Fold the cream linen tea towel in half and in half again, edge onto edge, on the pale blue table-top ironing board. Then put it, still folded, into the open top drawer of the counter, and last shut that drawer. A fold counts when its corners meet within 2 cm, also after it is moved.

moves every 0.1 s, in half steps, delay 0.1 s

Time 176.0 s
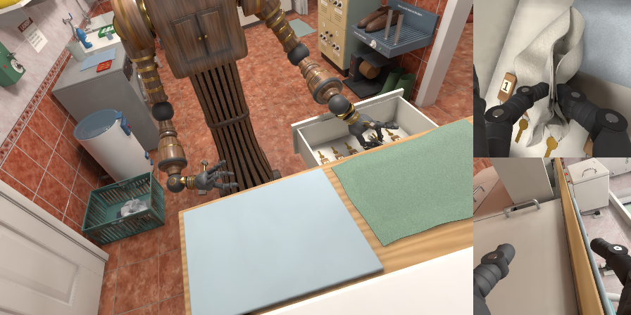C545 R449694409600505495504402480078t500451645i523603629m500548647r477603629e379653488 L596709441561574473424545453001t500510645i523416643m500491648r477421645e536647537

L468534484497500497500
L468530484
L468528486499498499500
L472526488499498499500
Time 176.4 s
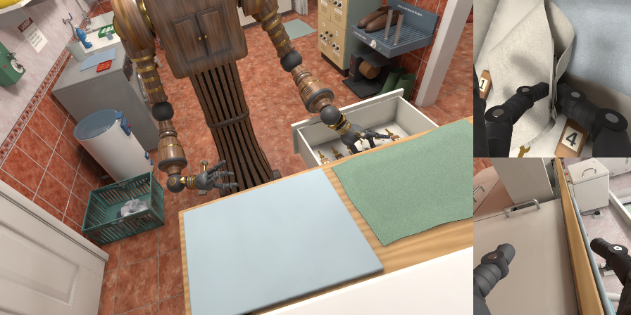C545 R449694409600505495504402480078t500451645i523603629m500548647r477603629e379653488 L589716437563573472425546452001t500510645i523416643m500491648r477421645e527650532

L478520491
L485512493499500499500
L492506497
hold
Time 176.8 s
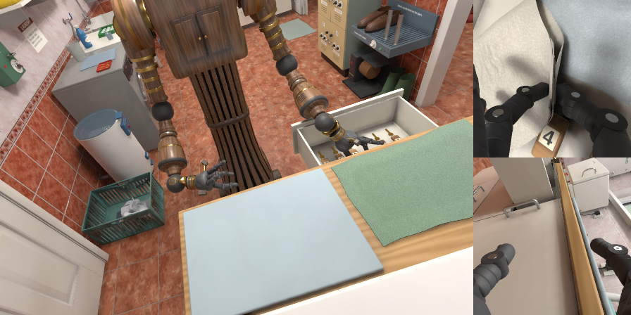C545 R449694409600505495504402480078t500451645i523603629m500548647r477603629e379653488 L584721435564572472426546451001t500510645i523416643m500491648r477421645e522652529

hold
hold
Lt500486493i500494496m500525487r500498499
L501498501t500494496i500493496m500513493r500489494
Lt500504499i500487491m500499497r500486492
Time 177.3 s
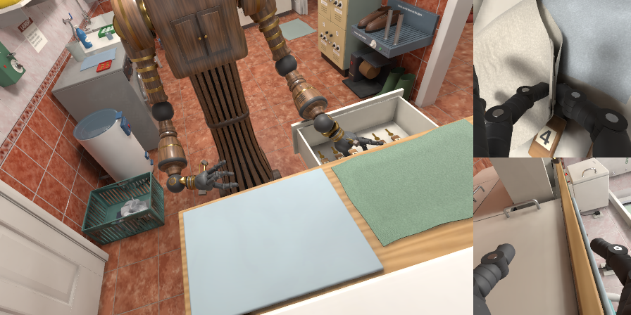C545 R449694409600505495504402480078t500451645i523603629m500548647r477603629e379653488 L583721435564572472426546451001t500510645i523415643m500491648r477420645e522652529

L500498500t500507499i500483487m500493498r500481487
Lt500507500i500487490m500492499r500485489
Lt500506500i500492493
Lt500503500m500497500r500495495
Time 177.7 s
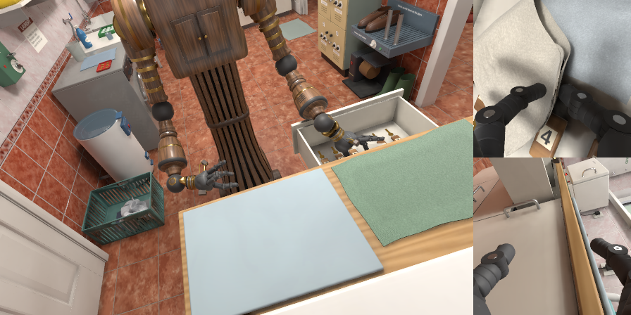C545 R449694409600505495504402480078t500451645i523603629m500548647r477603629e379653488 L584721435564572472426546451013t500516645i523400631m500485646r477401632e522652529

Lt500501500
L499498501t500505500i500497497m500496500
L496496498r500496496
L486494494r500496496
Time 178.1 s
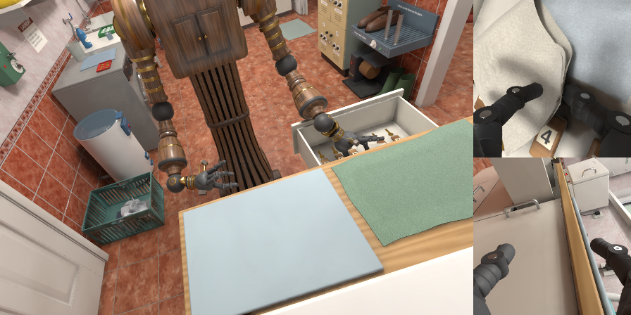C545 R449694409600505495504402480078t500451645i523603629m500548647r477603629e379653488 L583721435564572472426546451020t500520645i523400632m500482646r477401633e522652529

L475490485500502503500r500496496
L465480483498504507500r500496496
L454462489498506510500r500496496
L452446502500506511500r500496496
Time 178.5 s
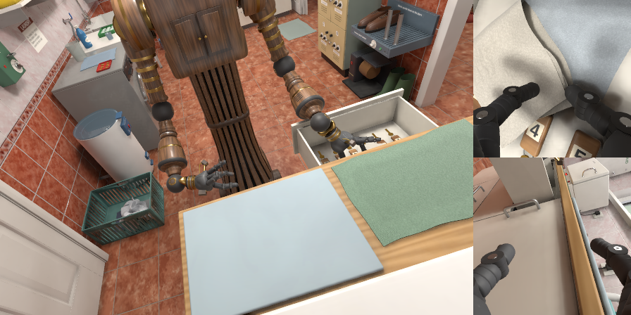C545 R449694409600505495504402480078t500451645i523603629m500548647r477603629e379653488 L577717432561574470424543452025t500523645i523400631m500479646r477401632e519653529

L460432513501506510500
L471424519501504507500
L478420523501500507500
L482418522r500496496
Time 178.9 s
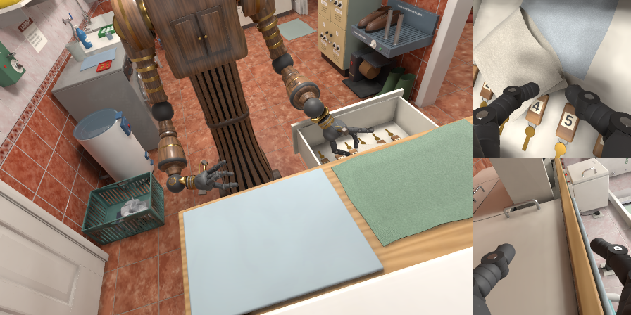C545 R449694409600505495504402480078t500451645i523603629m500548647r477603629e379653488 L569702435555578468419538455025t500523645i523400631m500479646r477401633e519653536

L485418522503498503500
L484428521503498503500
L488444517501500504500
L493464510r500496496
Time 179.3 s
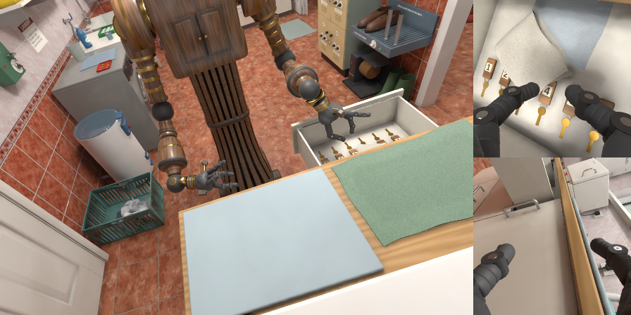C545 R449694409600505495504402480078t500451645i523603629m500548647r477603629e379653488 L565686440552580470419536455025t500523645i523400631m500479646r477402633e522652541

hold
hold
hold
Lr500496496
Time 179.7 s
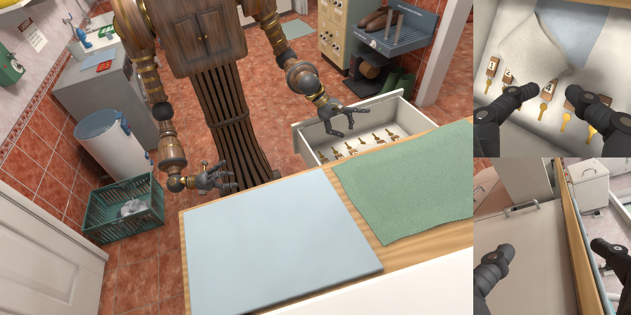C545 R449694409600505495504402480078t500451645i523603629m500548647r477603629e379653488 L564683440552580470418536455025t500523645i523400631m500479646r477402633e524651542

L501498501
L501502501t500504500m500495500
L506516500500496500500t500505500r500494494
L508536500497494500500
L514556500494492503500
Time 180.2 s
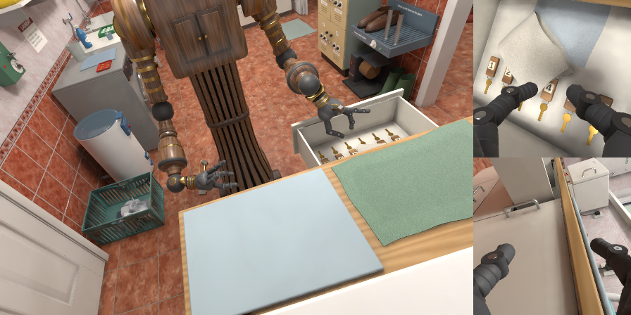C545 R449694409600505495504402480078t500451645i523603629m500548647r477603629e379653488 L565684441552580470419536454030t500525645i523400631m500476646r477402633e523651542

L518574502491492503500m500499500r500496496
L520580503493490501500
L520582503493490501500
L518578499493490501500
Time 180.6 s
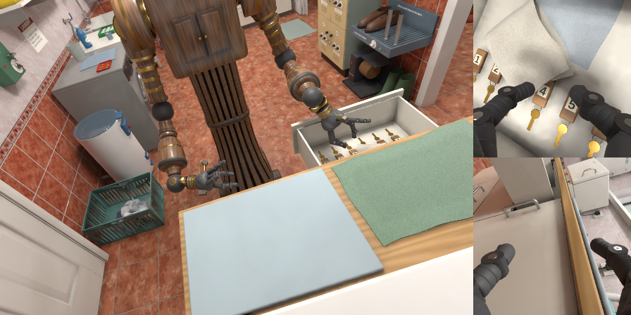C545 R449694409600505495504402480078t500451645i523603629m500548647r477603629e379653488 L569699441553579470422533447035t500528645i523400631m500474647r477401633e522651542

L517572500494492503500
L514558500496496501500r500496496
L511546500497498500500
L508540500
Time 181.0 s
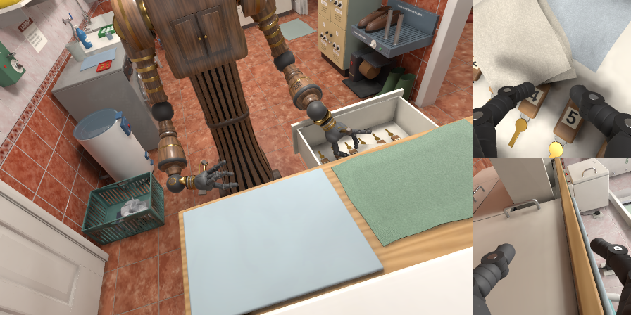C545 R449694409600505495504402480078t500451645i523603629m500548647r477603629e379653488 L573715441554579470424529441035t500528645i523400631m500474647r477402633e521652540

L507538499
L506530500r500496496
L504520499
L503510500
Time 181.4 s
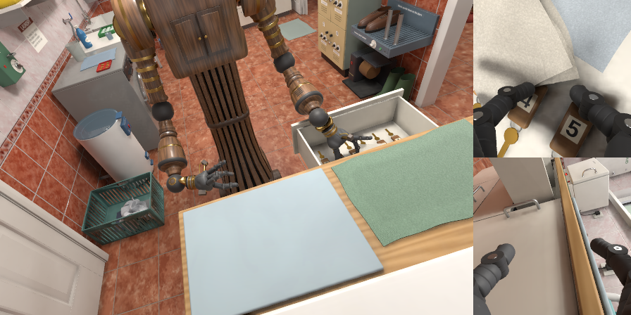C545 R449694409600505495504402480078t500451645i523603629m500548647r477603629e379653488 L574723441554579470425529441035t500528645i523400631m500474647r477402633e521652537

hold
Lr500496496
hold
Lt500503500m500497500
L506496500506508495500
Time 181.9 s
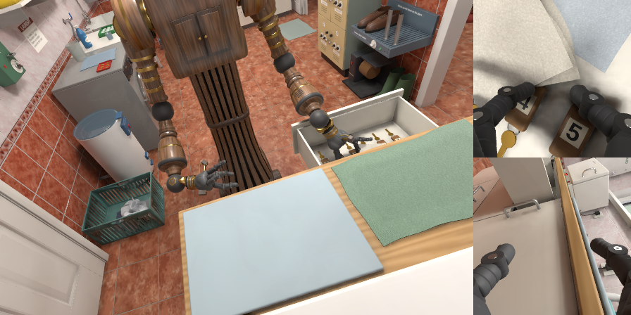C545 R449694409600505495504402480078t500451645i523603629m500548647r477603629e379653488 L575724440554579470425529441035t500528645i523400631m500474647r477402633e520652537

L513492499513514488500r500496496
L513492496516514485500
L509496495515512486500
L507500496509508492500
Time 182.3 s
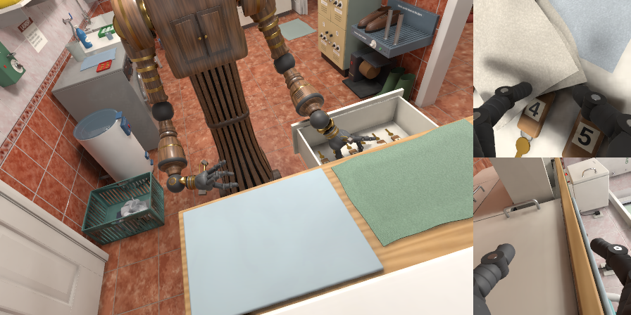C545 R449694409600505495504402480078t500451645i523603629m500548647r477603629e379653488 L577723440558577472423540451041t500530645i523400631m500471647r477403634e520652535

L507506496
L509508497r500496496
L509506497
L509504497
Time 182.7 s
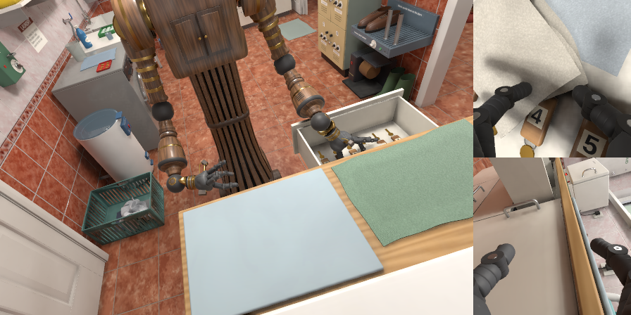C545 R449694409600505495504402480078t500451645i523603629m500548647r477603629e379653488 L579724439559576472423544454041t500530645i523400631m500471647r477403634e520652533

L507504496
L510502496r500496497
L511502495
L511502495t500502501
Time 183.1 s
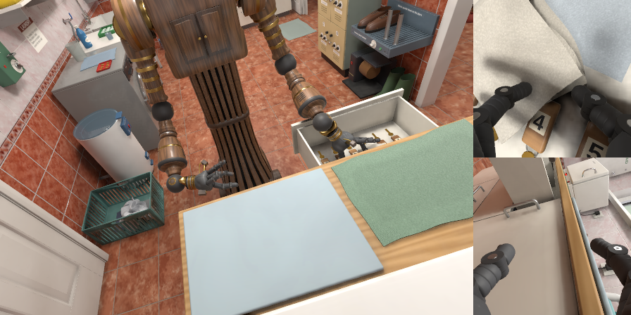C545 R449694409600505495504402480078t500451645i523603629m500548647r477603629e379653488 L581725438559576472423543454040t500530644i523400631m500471647r477402634e522652532

L510502496r500496496
L510502496
L510502496r500496497
Lt500503501
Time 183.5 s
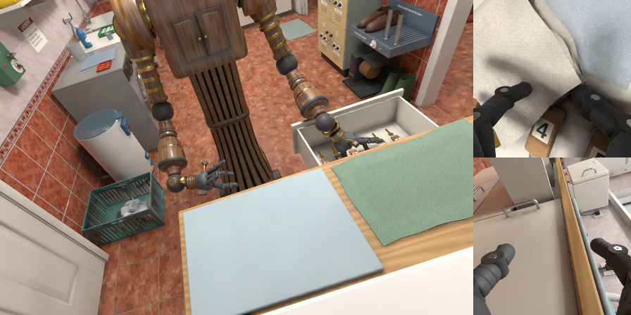C545 R449694409600505495504402480078t500451645i523603629m500548647r477603629e379653488 L583725437559576472422543454040t500530645i523400631m500471647r477401632e523652530

L504502499
hold
hold
L499504501
L494506503501500499500
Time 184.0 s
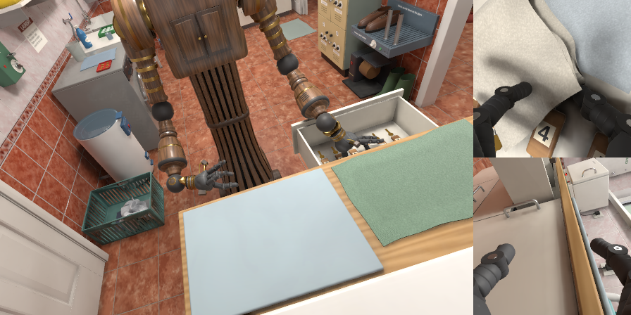C545 R449694409600505495504402480078t500451645i523603629m500548647r477603629e379653488 L583724437559576472422543454040t500530645i523400631m500471647r477397629e524652530

L491506505t500503500
L488506508t500504501
L486504508t500505501
L486504508t500506501
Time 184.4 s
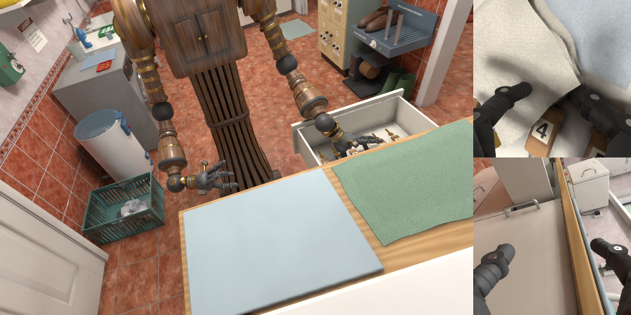C545 R449694409600505495504402480078t500451645i523603629m500548647r477603629e379653488 L582725437559576472423544454039t500529645i523400631m500471647r477397629e522652530

L486502508
L484502509t500506501
L483498511t500506501
L484496509
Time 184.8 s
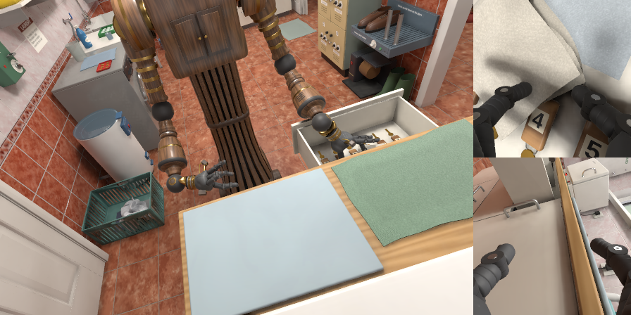C545 R449694409600505495504402480078t500451645i523603629m500548647r477603629e379653488 L579725439559576472423544454040t500530645i523400631m500471647r477397629e521652532

L486492508
L489490505t500503500
L494492503t500499500
Lt500497499
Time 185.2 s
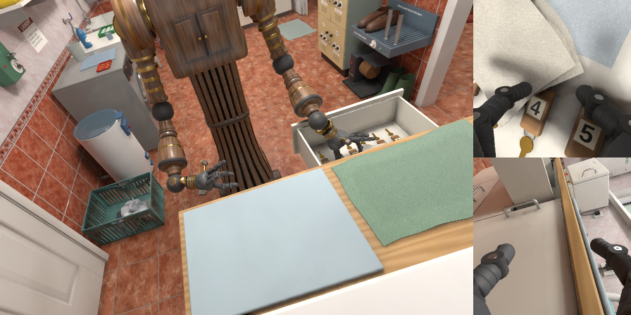C545 R449694409600505495504402480078t500451645i523603629m500548647r477603629e379653488 L576723441559576473423544454045t500535646i523399631m500471647r477397629e519653535

Lt500496499
L500500500
Lt500498500
hold
L499500499
hold
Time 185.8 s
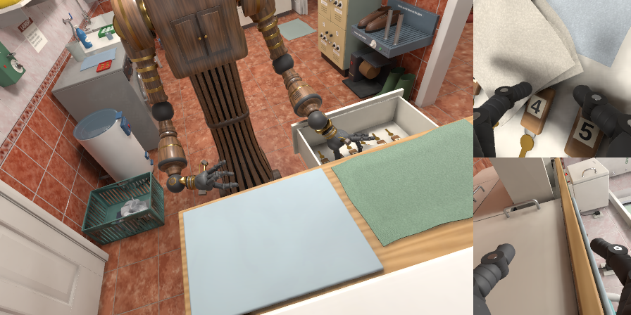C545 R449694409600505495504402480078t500451645i523603629m500548647r477603629e379653488 L576723441559576473423544454041t500531645i523399631m500471647r477397629e519653535

hold
hold
L507498496
L516500493499502499500
L516504493
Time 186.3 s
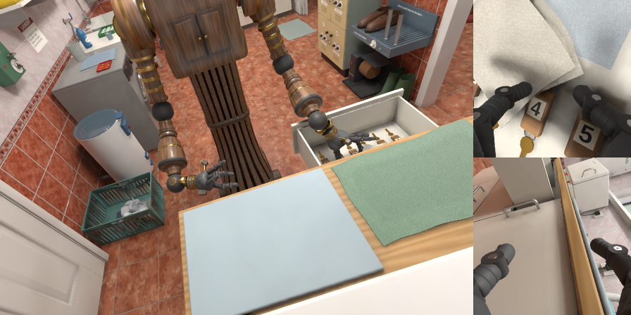C545 R449694409600505495504402480078t500451645i523603629m500548647r477603629e379653488 L577723440559576472423544454041t500531645i523399631m500471647r477397629e519653535

L513510496
L510508496
L510506496
L511504495
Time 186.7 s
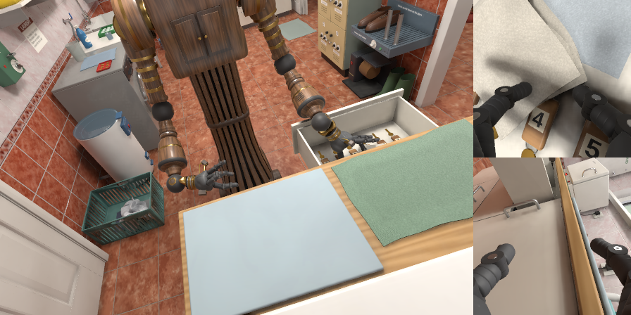C545 R449694409600505495504402480078t500451645i523603629m500548647r477603629e379653488 L580724439559575472423544455041t500530645i523399631m500471647r477397629e521652533

L511502495
L513502493
L513502493
L511502495
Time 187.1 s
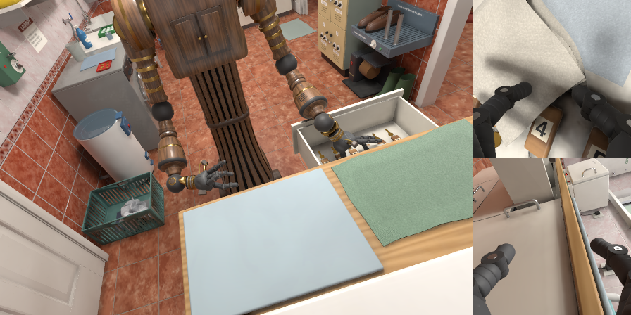C545 R449694409600505495504402480078t500451645i523603629m500548647r477603629e379653488 L582725437559575472423544455040t500530645i523399631m500471647r477397629e522652531

L511502495
L511502495t500502500
L510502496
hold
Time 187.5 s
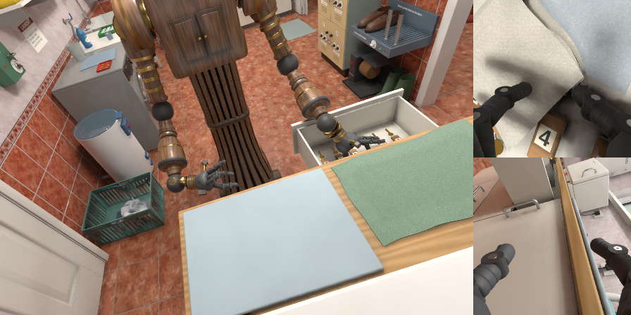C545 R449694409600505495504402480078t500451645i523603629m500548647r477603629e379653488 L584725436559575472422544455040t500530645i523399631m500471647r477397629e524652529

hold
Lt500502501
hold
L501502501
L500502503501498501500t500503501
L497504506
L494504508
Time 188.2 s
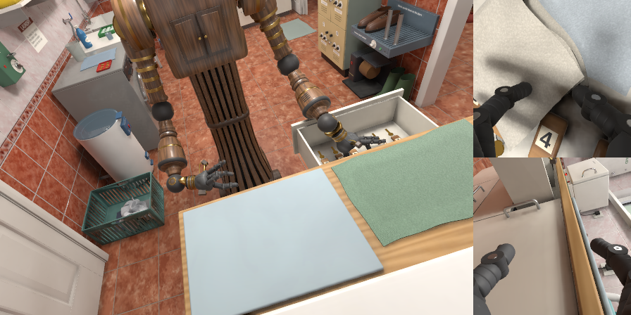C545 R449694409600505495504402480078t500451645i523603629m500548647r477603629e379653488 L585724436559576472422544454041t500530645i523399631m500471647r477397629e524651529

L490502510
L486502511
L484500509
L483496508
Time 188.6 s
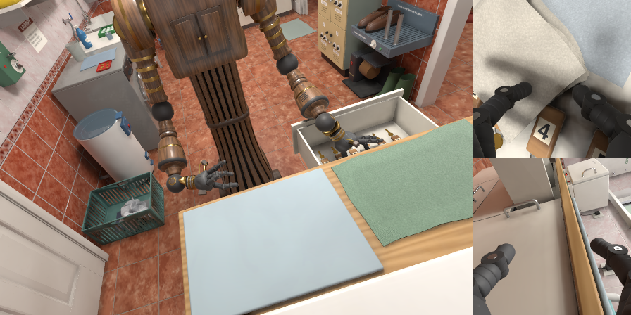C545 R449694409600505495504402480078t500451645i523603629m500548647r477603629e379653488 L582724438559576472423544454041t500530645i523399631m500471647r477397629e523652530

L483494508
L483490508t500501500
L483486508t500499500
L486484508
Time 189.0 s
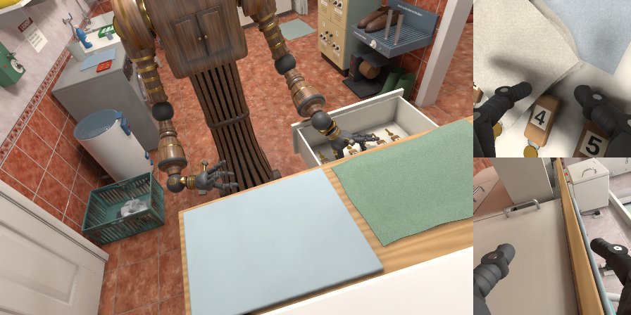C545 R449694409600505495504402480078t500451645i523603629m500548647r477603629e379653488 L578722439559576472423544454043t500532645i523399631m500471647r477397629e521652534

L490486507
hold
L499498501
hold
hold
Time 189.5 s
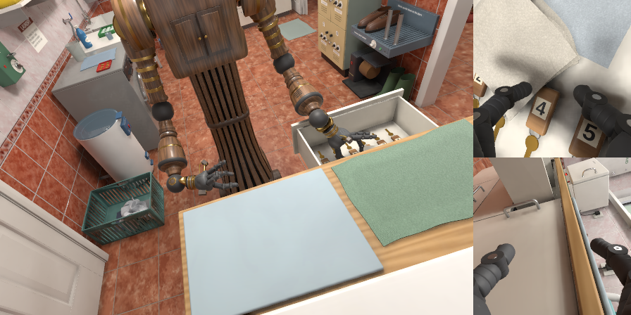C545 R449694409600505495504402480078t500451645i523603629m500548647r477603629e379653488 L577721440559576473423544454042t500532646i523399631m500471647r477397629e520652536

L492482500499500501500
L483460500497502503500t500495499i500498498m500504500
L474440502497502503500t500487499m500512500
L469424505497502506500m500512500
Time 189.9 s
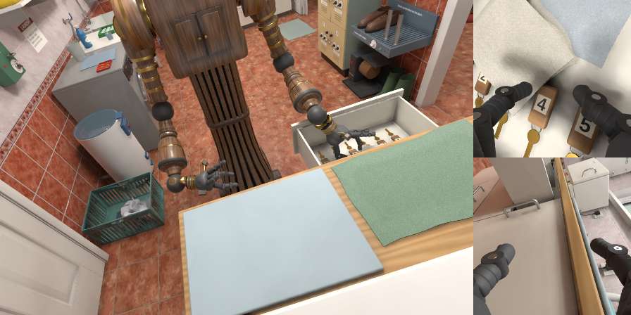C545 R449694409600505495504402480078t500451645i523603629m500548647r477603629e379653488 L574715440558576471422542454039t500530645i523399631m500473647r477397629e520652538

L469416508498500507500t500488500m500512500
L471414511500500506500t500496500m500502500r500501501
L473414512503500506500t500495499i500499499m500508498r500502502
L473416518504500507500t500497500i500497498m500504500r500501500
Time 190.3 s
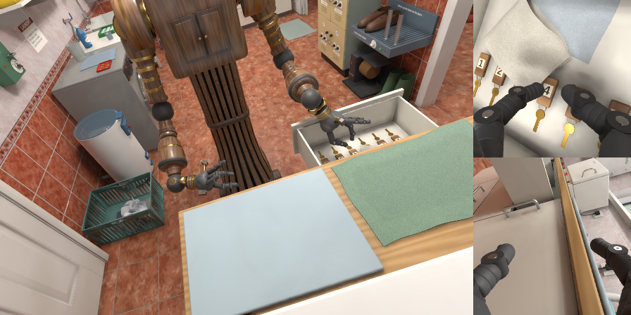C545 R449694409600505495504402480078t500451645i523603629m500548647r477603629e379653488 L567697442554578470420538454017t500519645i523400631m500484647r477397629e521652544

L468428533505496509500t500495500
L463444549508490512500r500499499
L460460563510486513500t500497499i500499499m500505498r500499500
L458472572510486513500t500492497i500505504m500514494r500501502
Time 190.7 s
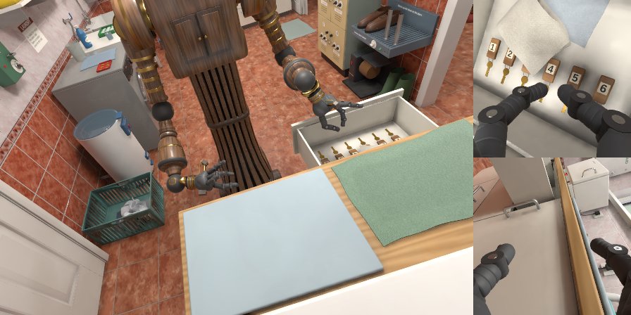C545 R449694409600505495504402480078t500451645i523603629m500548647r477603629e379653488 L560682451549584476419534452008t500514645i523398630m500488647r477398629e523650548

L460478577511484514500t500498500i500499500m500504499r500501501
L460480577511484514500t500494498i500503503m500507497r500503502
L460482577511484514500t500502501i500497498m500493503r500499499
L460488577510486513500t500502501r500496496
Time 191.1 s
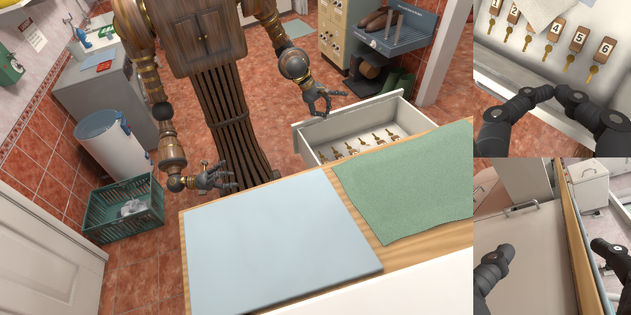C545 R449694409600505495504402480078t500451645i523603629m500548647r477603629e379653488 L549677470541590489422529445000t500511644i523399631m500495644r477402633e525647559

L462502580507492510500r500497498
L467520578505496509500r500496496
L473542570501498507500r500497497
L479558556r500498498
